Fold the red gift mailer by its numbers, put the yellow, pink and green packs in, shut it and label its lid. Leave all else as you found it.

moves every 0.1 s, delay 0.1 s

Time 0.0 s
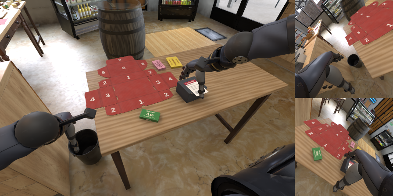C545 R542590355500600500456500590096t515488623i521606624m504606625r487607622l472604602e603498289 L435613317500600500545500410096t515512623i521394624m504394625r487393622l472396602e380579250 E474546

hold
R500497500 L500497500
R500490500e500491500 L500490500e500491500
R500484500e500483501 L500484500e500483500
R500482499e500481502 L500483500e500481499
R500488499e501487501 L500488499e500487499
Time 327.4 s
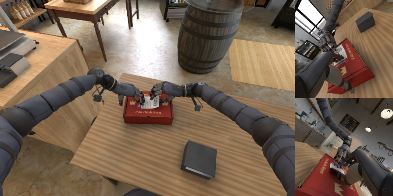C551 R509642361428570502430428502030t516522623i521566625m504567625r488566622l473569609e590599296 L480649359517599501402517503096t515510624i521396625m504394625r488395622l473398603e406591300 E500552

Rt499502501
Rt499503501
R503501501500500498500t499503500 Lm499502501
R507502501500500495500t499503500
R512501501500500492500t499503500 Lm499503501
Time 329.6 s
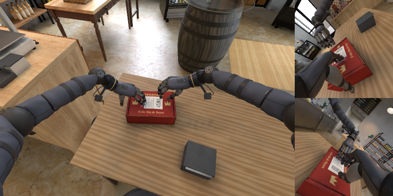C551 R521637360459591501409459503024t515527625i521566625m504567625r488566622l472569609e603581298 L481649359517599500402517503096t515510624i521397625m504395625r488395622l473398603e406591300 E500552

R499501501500500499500t500496500i500505501m500504500r500505500l500504500
R499502501500500497500t500487500i500513501m500512500r500513500l500512500
R498502500500500496500t500480500i500521500m500520500r500521500l499520500
R497502500500500495500t500475500i500525500m500525500r500519501l500520498 Lm501516502
R498503500500500494500t500477500i500524500m500526500r500521500l501519494
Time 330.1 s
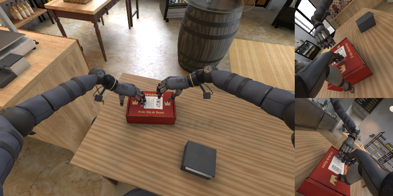C551 R521637360463593502407463503055t515512625i521582626m504582626r488583622l471586610e603580299 L481649359517599500402517503096t515510624i521396624m504396625r488395622l473398603e406591300 E500552

R498502500500500494500t500481499r500515499l501514494
R498503500499500494500r500513499
R497502500499500494500i499503499 Lm500516503
R497503500500499494500r500504500
R498503500500499495500
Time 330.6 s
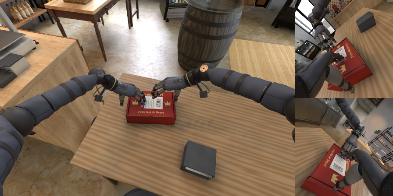C551 R521639359474597501404474503096t515490624i521603625m504604626r488604622l473602604e602576302 L481649359517599501402517503096t515510624i521396624m504396625r488395622l473398603e406591300 E500552

R498503500500500495500i500501500
R498503501500500494500
R498503501500500494500
R498503500499500494500 Lm500516501
R497502500499500494500
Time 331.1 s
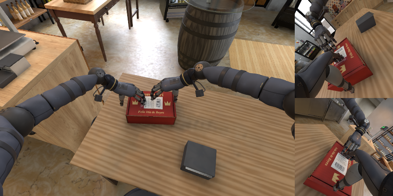C551 R520640359484599501401484503096t515489623i521604625m504604626r488605622l473602604e600572305 L481649359517598501402517504096t515510624i521396624m504396626r488395622l473398604e406591300 E500552

R498503500500500494500
R498503501500500495500
R498503500500500495500
R497503500500500494500 Lm501515501
R494506501499500491500
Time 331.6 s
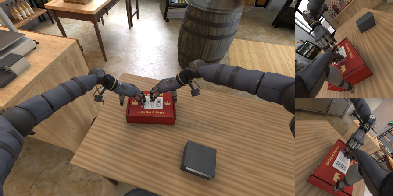C551 R520642358495600501400495503096t515489623i521604625m504604626r488605622l473602604e597569307 L481649359517599501402517504096t515510624i521396624m504396626r488395622l473398603e406591300 E500552

R492510501499500489500
R494512501500500492500
R498512501
hold
R501506500m499501500
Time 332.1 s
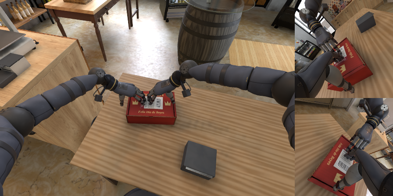C551 R518645359506600500400506503096t515489623i521604625m505603625r488605622l473602604e592568311 L481649359517599501402517503096t515510624i521396624m504396625r488395622l473398603e406591300 E500552

Lm501514501
Lm501512501
R501505501 Lm501511502
R507505501m499501501 L495509499m501510502
R513505501499500499500 L493508500m501508502
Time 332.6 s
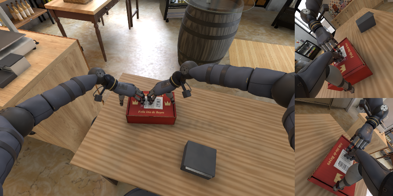C551 R518646359505600501400505503096t515489623i521604625m504604625r488605622l473602604e593568310 L481649359517599501402517503096t515510624i521396624m504400625r488395622l473398603e405591300 E500552

R517505501m499499501 L493508500m501507502
R518505500499500499500m499495501 L493508500
R518505500499500500500m500492502 L493507500m500508502
R518505500m500490502 L492507500m500508502
R518504500m501490502 L492506500m500508501
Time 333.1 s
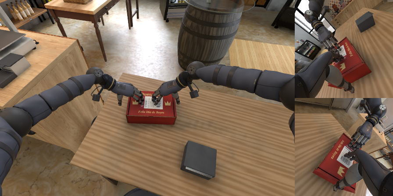C551 R526646358504600500400504502096t515489623i521604625m503610624r488605622l473602604e598569307 L478649359517599500401517503096t515510624i521396624m504397626r488395622l473398603e404590299 E500552

R517504500499500499500m501490502 L492506500499499503500
R517505500m501491502 L492505500
R517502500499500500500m500491502 L491502500
R518486499499502500500 L489486500499499502500
R519469499499505502500m500493501 L486469500498497501500m500506501
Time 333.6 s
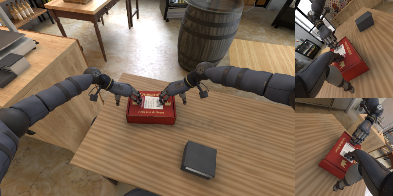C551 R535646358502600500400502503096t515490623i521604625m504601626r488605622l473602604e605567303 L475648359516599500401516502096t515510624i521396624m504400626r488395622l473398603e401589298 E500552

R522466497499509505500m500502499 L481465498497492499500m500496499
R525474493497513508500m500505499 L475471494496487497500m500492499
R527478492497515510500m500506499 L473475493496485495500m500493499
R527479493497515511500 L473477495496485495500
R527480494497515511500 L473477496495485495500
